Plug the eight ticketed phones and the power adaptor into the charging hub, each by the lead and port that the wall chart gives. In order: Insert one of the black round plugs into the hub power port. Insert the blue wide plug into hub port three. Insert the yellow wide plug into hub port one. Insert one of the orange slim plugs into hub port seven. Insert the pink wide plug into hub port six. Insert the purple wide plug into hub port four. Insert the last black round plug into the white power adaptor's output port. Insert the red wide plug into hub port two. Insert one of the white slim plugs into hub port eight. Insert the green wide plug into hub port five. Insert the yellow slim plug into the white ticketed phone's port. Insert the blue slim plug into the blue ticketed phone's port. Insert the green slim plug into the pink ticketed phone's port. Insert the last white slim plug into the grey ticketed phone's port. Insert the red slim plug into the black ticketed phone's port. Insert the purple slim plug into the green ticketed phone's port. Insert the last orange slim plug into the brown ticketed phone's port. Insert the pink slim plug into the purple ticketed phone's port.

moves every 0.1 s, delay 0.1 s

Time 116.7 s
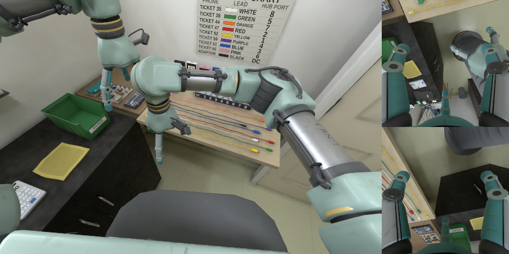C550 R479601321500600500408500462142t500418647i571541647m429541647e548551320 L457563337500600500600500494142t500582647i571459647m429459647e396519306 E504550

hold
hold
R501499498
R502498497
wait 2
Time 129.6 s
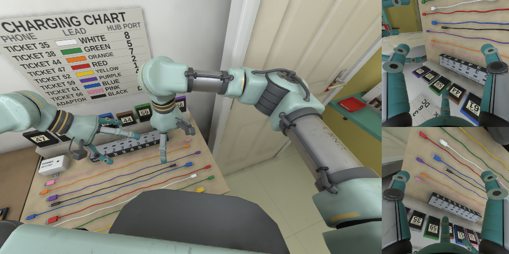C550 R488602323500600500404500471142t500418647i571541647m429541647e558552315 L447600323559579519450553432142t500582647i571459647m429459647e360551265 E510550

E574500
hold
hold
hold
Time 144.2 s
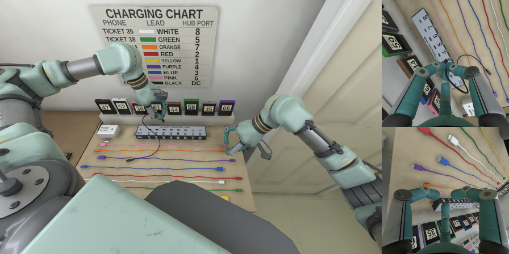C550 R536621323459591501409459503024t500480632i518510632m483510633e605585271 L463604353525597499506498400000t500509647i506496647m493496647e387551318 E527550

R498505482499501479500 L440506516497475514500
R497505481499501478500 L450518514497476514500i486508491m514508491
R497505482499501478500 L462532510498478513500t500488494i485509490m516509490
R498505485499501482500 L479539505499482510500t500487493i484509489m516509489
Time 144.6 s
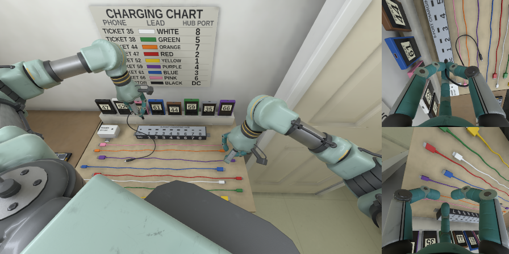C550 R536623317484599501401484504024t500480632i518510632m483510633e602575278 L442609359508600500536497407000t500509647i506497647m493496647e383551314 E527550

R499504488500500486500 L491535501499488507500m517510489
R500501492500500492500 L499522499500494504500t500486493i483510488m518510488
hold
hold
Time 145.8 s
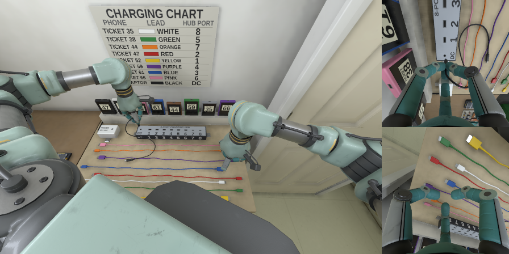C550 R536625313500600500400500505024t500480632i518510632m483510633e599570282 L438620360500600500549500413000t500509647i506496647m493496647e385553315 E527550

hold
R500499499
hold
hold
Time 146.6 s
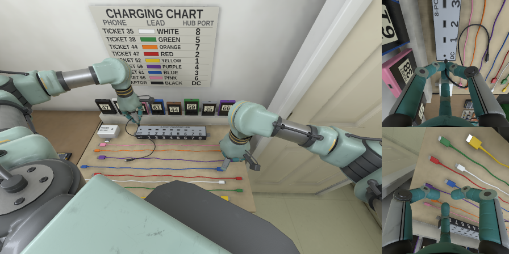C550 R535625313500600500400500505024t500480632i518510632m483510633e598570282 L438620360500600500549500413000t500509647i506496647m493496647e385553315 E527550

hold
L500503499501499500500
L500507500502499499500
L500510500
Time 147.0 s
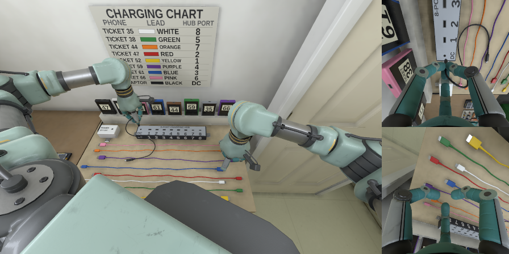C550 R535625313500600500400500505024t500480632i518510632m483510633e598570282 L438621360500600500549500413000t500509647i506496647m493496647e384554315 E527550

L500509500502500499500
L500507499
L500506499
L500505498501500500500
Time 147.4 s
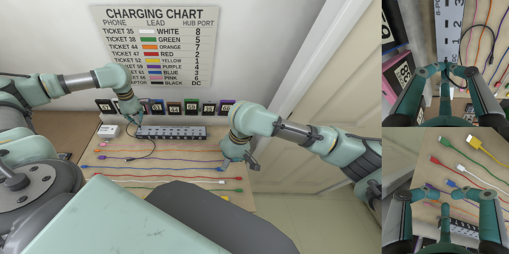C550 R535625313500600500400500505024t500480632i518510632m483510633e599570282 L438625361501600502550501413000t500509647i506496647m493496647e384554315 E527550

L500505498
L501504498
L500505499
L500506499t500489494i486508491m514509491
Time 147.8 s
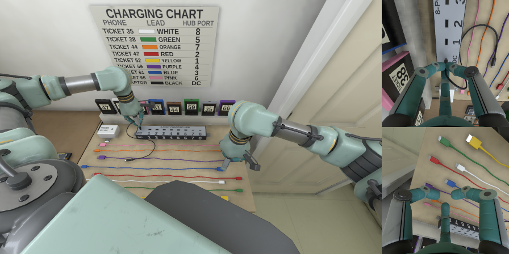C550 R535625313500600500400500505024t500480632i518510632m483510633e598570282 L438627361501600503550502413000t500509647i506496647m493496647e384555315 E527550

L500507498t500488494i484509490m516509490
L500508498t500487492i483510488m517510488
L500509498i482511488m518511488
L500509498t500487492
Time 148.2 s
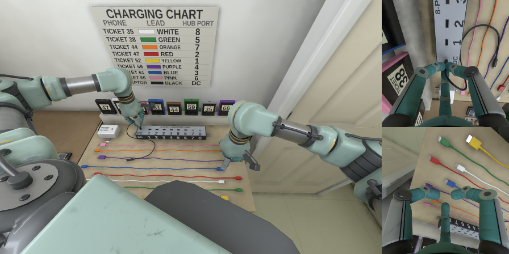C550 R535625314500600500400500505024t500480632i518510632m483510633e598571283 L438628362501600503550502413000t500508646i506496647m494496647e384555315 E527550

hold
hold
hold
hold
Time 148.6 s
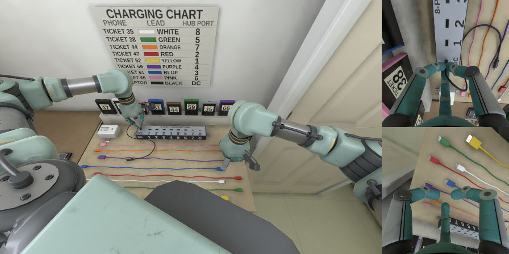C550 R535625314500600500400500505024t500480632i518510632m483510633e598571283 L438629362501600503550502413000t500509646i506497647m494496647e384556315 E527550

hold
hold
hold
hold
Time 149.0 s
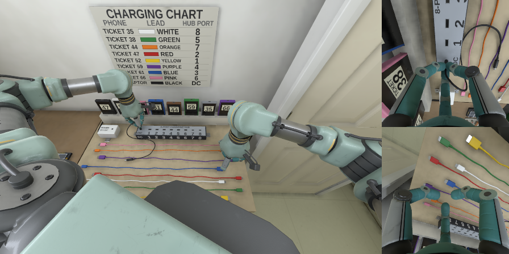C550 R535625314500600500400500505024t500480632i518510632m483510633e598571283 L438629362501600503550502413000t500509646i506497647m494496647e384556315 E527550

hold
hold
hold
hold
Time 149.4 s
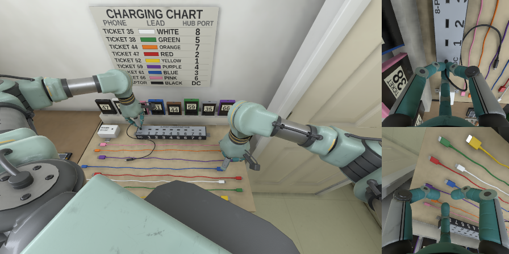C550 R535625314500600500400500505024t500480632i518510632m483510633e598571283 L438629362501600503550502413000t500509646i506497647m494496647e384556315 E527550

hold
hold
hold
hold
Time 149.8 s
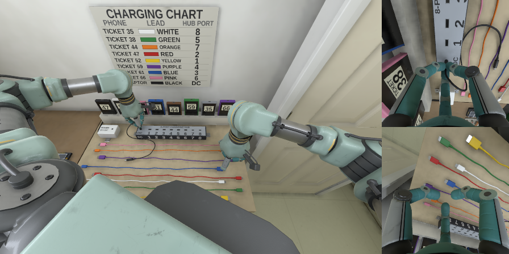C550 R535625314500600500400500505024t500480632i518510632m483510633e598571283 L438629362501600503550502413000t500509646i506497647m494496647e384556315 E527550

hold
hold
hold
R500502499t500499500m499501500e498507499 L500501498t500487493i483510488m517510489
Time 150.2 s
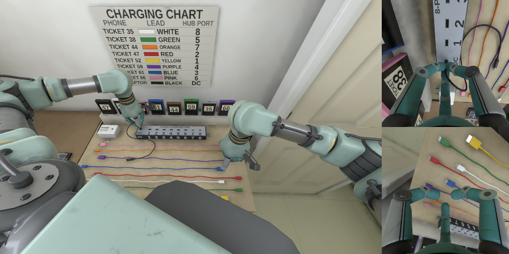C550 R535625314500600500400500505024t500480632i518510632m483510633e598571283 L438629362501600503550502413000t500509646i506497647m494496647e384556315 E527550

R500505499 L500499498t500493496i490505493m510506493
R499509499 Lt500504499i503498498m497499498
R499511499 L501497498t500511500i511494500m489494500
R499513497 L501491498t500512500i512493500m488493500
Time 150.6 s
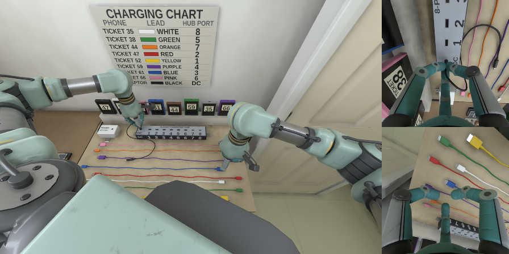C550 R535627313500600500400500505025t500479632i518510632m482511633e598574281 L438629361501600503550502413003t500511646i508496646m492496646e384555315 E527550

R499514497 L501481497500501500500t500510501i511494501m489494501
R499513497500501500500 L501463494501504499500t500503501i505497501m495497501
R499513498 L502448489503509497500i501499500
R499513498 L511444483506517494500t500499500m501500500
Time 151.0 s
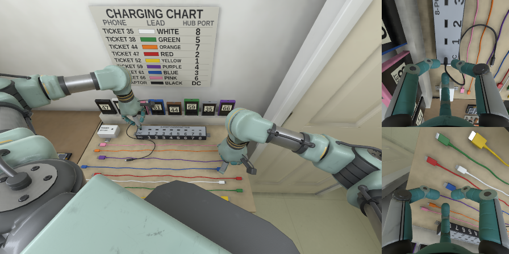C550 R535633313500600500400500506025t500479632i518510632m482511633e597578280 L438621360502600503547502412027t500522647i519489647m481489646e382553313 E527550

R499514499 L522452478508525492500
R498514498 L534467476509529490500
R499513499 L541479477510531490500
R499512499e495514497 L544486478510531490500
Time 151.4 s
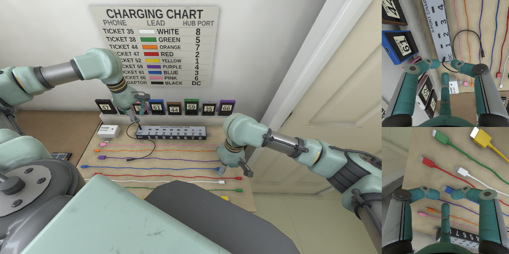C550 R534638313500600500400500506025t500479632i518510632m482511633e596582280 L447606354514598511521508402026t500521647i518489646m482489646e380550309 E527550

R499511499e495514497 L545489478510532490500
R499513499e495515496 L545490478510532489500
R500515498e495515495 L545491477510532489500
R500514498 L545493477510531489500
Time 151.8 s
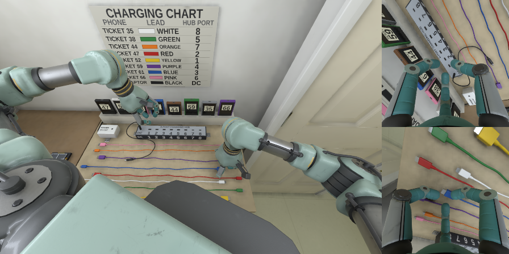C550 R534642313500600500400500506025t500479632i518510632m482511633e594586278 L463602347530594514484520403026t500521647i518489646m482489646e380550310 E527550

R500511498 L546495477510531489500
R501506499 L546497478510532489500
L547498478510532489500
L547499478510532489500e519509520
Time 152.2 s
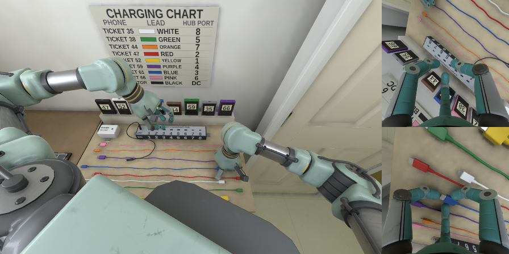C550 R534646313500600500400500506025t500479632i518510632m482511633e594589277 L479601339547588511453535419026t500521647i518489646m482489646e384553315 E527550

L546499478510530489500
L539499481509526491500
L530499485507520493500
L518499491504512496500
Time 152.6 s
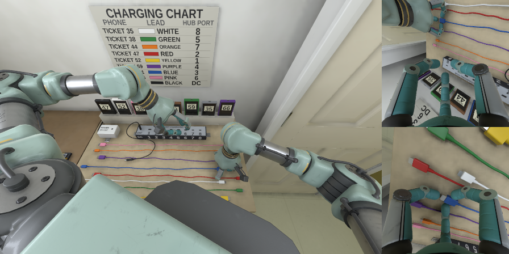C550 R534646313500600500400500506025t500479632i518510632m482511632e594589277 L494601332559581501434550444026t500521647i518489646m482489646e391556322 E527550

L508499495
hold
hold
Rt500504500i497498500m503498500
Rt500505500i496498500m504497500
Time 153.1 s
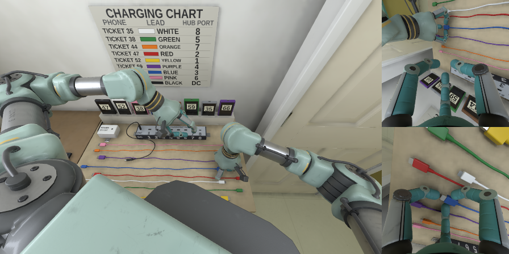C550 R534646313500600500400500506025t500479632i518510632m482511632e594589277 L498601331561579499431553451026t500521647i518489646m482489646e392557323 E527550

Ri496498500
Rt500504500i496498500m504497500
Rt500501500i501500500m500501500
Rt500500499i497498498m503499498
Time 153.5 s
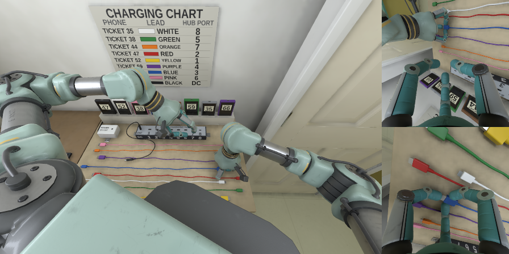C550 R534646313500600500400500506017t500484632i515508633m485508633e594589277 L498601331561579499431553450026t500521647i518489646m482489646e392557323 E527550

Rt500501498i495497496m505497496
hold
Rt500502499m505497497
hold
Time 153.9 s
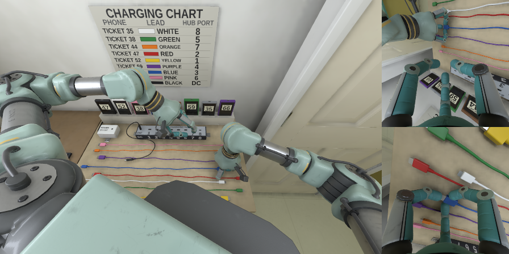C550 R534646313500600500400500506016t500484631i515507632m485507632e594589277 L498601331561579499431553450026t500521647i518489646m482489646e392557323 E527550

Ri494499498m505499498
hold
R500498498m506499498 Lt500504500i503498500m497498500
R500496498m506499497 L505498498
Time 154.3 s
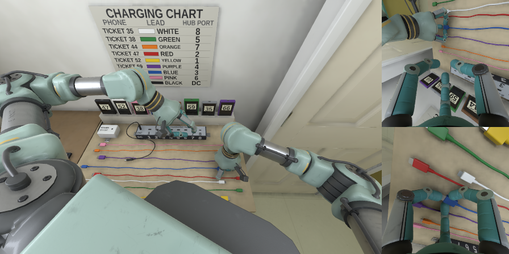C550 R534646313500600500400500506016t500485631i515507632m485507632e594589277 L498601331561579499431553450026t500521647i518489646m482489646e392557323 E527550

R500492499 L509498498t500503500
R500484501500500502500i494499497 L515498498
R500478504500500505500 L518498498m499500500
R499473510500500512500 L520498498
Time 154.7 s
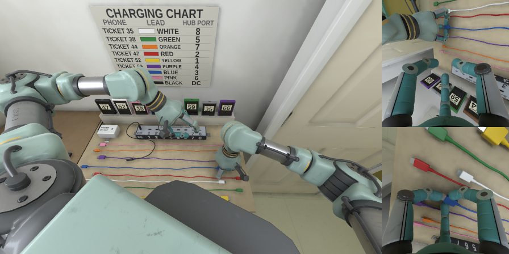C550 R533643313499600500400499506016t500485631i515508633m485507633e595586278 L501601331561579499431553450032t500524647i521488646m479488646e396558326 E527550

R498473515501499519500 L520498498
R497474519501499524500 L520498498
R497476520502499526500t500501500 L520497498
R497477520501499527500e504519485 L520497498
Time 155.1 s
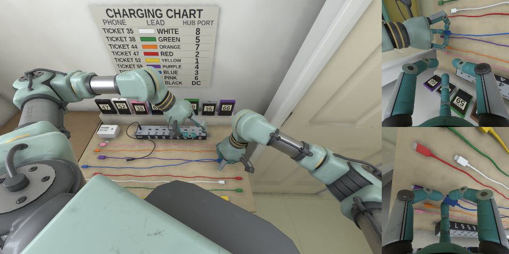C550 R532634319477597500403477505016t500485631i515508633m485507633e599588274 L507600331561579499431553450033t500524647i521488646m479488646e403559331 E527550

R497479519501499527500 L520497498
R496479519501499526500 L520498498
R496479520502499526500 L520498498501500499500
R496479520502499526500i494499496 L520498498
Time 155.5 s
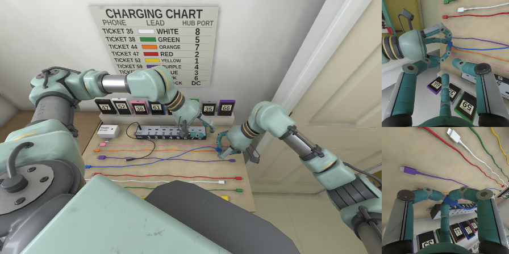C550 R529627326447585500415447503016t500485632i515508633m485507633e599594270 L514600331561579499431553450033t500524647i521488646m479488646e409560335 E527550

R496480519502499526500 L519497498
R497483516501499522500 L517498498
R497486512501499517500i494499497 L513498498
R498491506501500510500 L508498498
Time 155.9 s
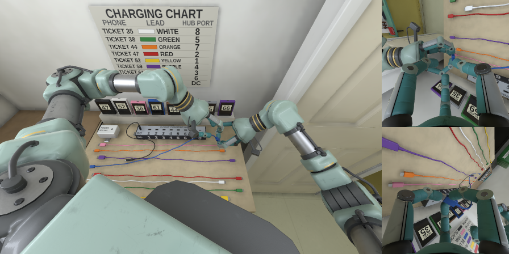C550 R527620333425566500434425502016t500485632i515508632m485507633e596598269 L521600331562579499431554451033t500524647i521488646m479488646e415561338 E527550

hold
Rm507499497
hold
hold
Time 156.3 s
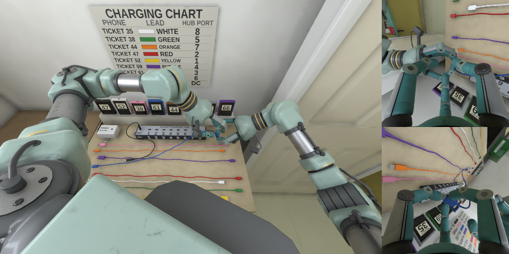C550 R526618335421561501439421501016t500485632i515508633m485507633e596598269 L522600331562579499432554451033t500524647i521488646m479488646e416561338 E527550

R501499499
hold
L500502500500500502500t500499500i499501500m501501500
L500507504500500506500t500494498i493504497m507504497
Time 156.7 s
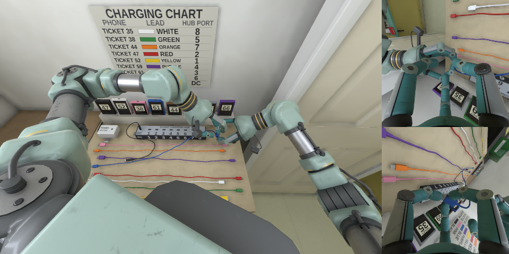C550 R527619335421562501438421501016t500485632i515508633m485508633e596598269 L522600331562579499431553451033t500524647i521488646m479488646e416561338 E527550

L500512507500500509500t500498500i499501500m501501500
L500514508500500510500t500494498i493504497m507504497
L500515507501500508500t500500501i501500502m500500502
L501515505501500505500t500497499i497502499m503502499
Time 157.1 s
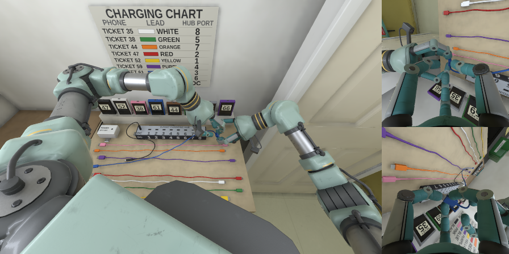C550 R527619335421562501438421501016t500485632i515508633m485508633e596598269 L521605334553585499426546451021t500519645i516491645m484491645e420561340 E527550

L502515502t500501501i502499502m498499502
L504513500t500501501
Rt500500501 L504508499
hold
